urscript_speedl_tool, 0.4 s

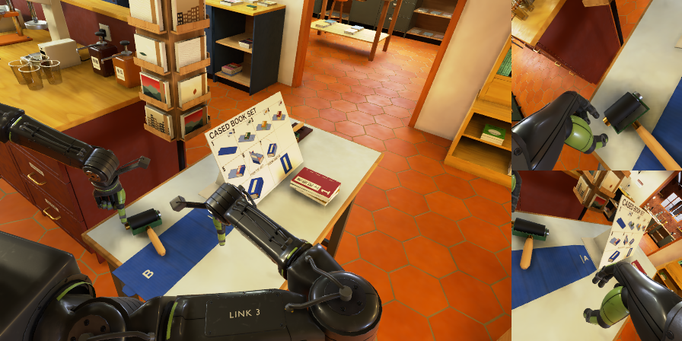R -38 637 571, 0 100 0, 2 0 100, 50, tips 15 14 124, 24 79 126, 6 80 126, -10 40 66, -22 40 59. L -341 710 677, 17 95 -25, 46 -30 -83, 20, tips 15 -22 125, 15 -71 126, 6 -44 74, -10 -40 66, -21 -39 60. Base. Camera 778, 4 61 79, 100 -7 0

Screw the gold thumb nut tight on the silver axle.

speedl(in_tool([0.000, 0.000, -0.002, 0.00, 0.00, 0.00]), a=5) # right
rq_move(122) # right
set_thumb([0.000, 0.000, 0.000]) # right
set_index([0.000, 0.000, 0.000]) # right
set_middle([0.000, 0.000, 0.000]) # right
set_ring([0.000, 0.000, 0.000]) # right
set_little([0.000, 0.000, 0.000]) # right
speedl(in_tool([-0.005, -0.031, 0.070, -0.16, 0.02, -0.01]), a=5) # left
rq_move(202) # left
set_thumb([0.000, 0.000, 0.000]) # left
set_index([0.000, 0.000, 0.000]) # left
set_middle([0.000, 0.000, 0.000]) # left
set_ring([0.000, 0.000, 0.000]) # left
set_little([0.000, 0.000, 0.000]) # left
set_base([0.000, 0.000, 0.000])
